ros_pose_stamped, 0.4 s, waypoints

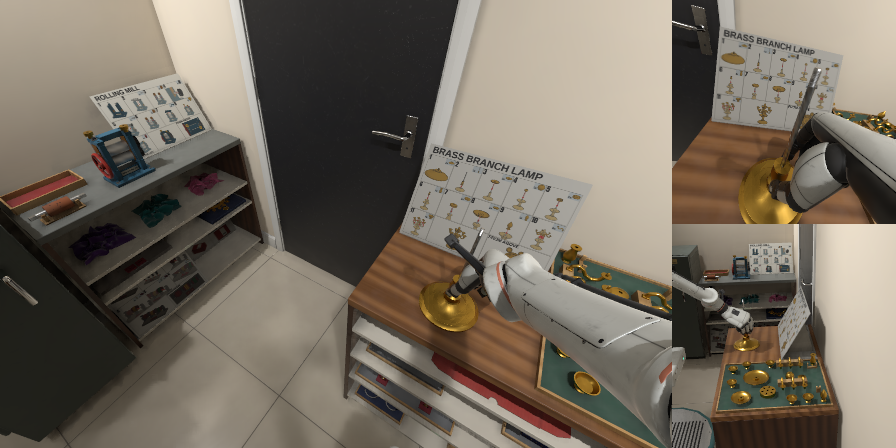R 539 176 872, 12 36 -93, 95 -32 0, 14, tips 21 40 177, 22 89 178, 9 62 103, -14 57 91, -30 56 82. Base. Camera 12 202 1459, 63 40 -66, 53 -85 0
pose: {position: {x: 0.5394, y: 0.1764, z: 0.8717}, orientation: {x: -0.798, y: -0.572, z: -0.155, w: 0.111}}
gripper: {position: 0.0136}
thumb: {thumb_x: 0.0214, thumb_y: 0.0403, thumb_z: 0.1767}
index: {index_x: 0.0219, index_y: 0.0888, index_z: 0.1780}
middle: {middle_x: 0.0091, middle_y: 0.0618, middle_z: 0.1028}
ring: {ring_x: -0.0140, ring_y: 0.0574, ring_z: 0.0909}
little: {little_x: -0.0304, little_y: 0.0557, little_z: 0.0819}
base: {forward: 0.0000, left: 0.0000, turn_left: 0.000}

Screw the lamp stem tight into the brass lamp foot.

pose: {position: {x: 0.5393, y: 0.1759, z: 0.8702}, orientation: {x: -0.814, y: -0.549, z: -0.159, w: 0.107}}
gripper: {position: 0.0004}
thumb: {thumb_x: 0.0223, thumb_y: 0.0543, thumb_z: 0.1735}
index: {index_x: 0.0238, index_y: 0.0762, index_z: 0.1751}
middle: {middle_x: 0.0092, middle_y: 0.0615, middle_z: 0.0957}
ring: {ring_x: -0.0139, ring_y: 0.0578, ring_z: 0.0846}
little: {little_x: -0.0295, little_y: 0.0571, little_z: 0.0765}
